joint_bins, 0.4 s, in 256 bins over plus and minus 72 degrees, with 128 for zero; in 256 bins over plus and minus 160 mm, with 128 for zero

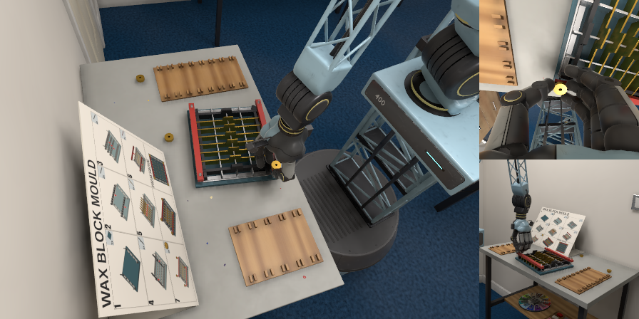R joints 16 25 10 139 -14 17 103, 481 -52 872, 0 0 -100, -12 -99 0, 21, tips 0 -20 175, 30 18 177, 0 24 179, -30 15 176. Torso joints 505. Camera 836 243 1610, -32 -40 -86, -88 46 11

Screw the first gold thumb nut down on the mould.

116 128 115 128 146 127 169 5 128 127 128 128 127 128 128 129 129 128 129 128 127
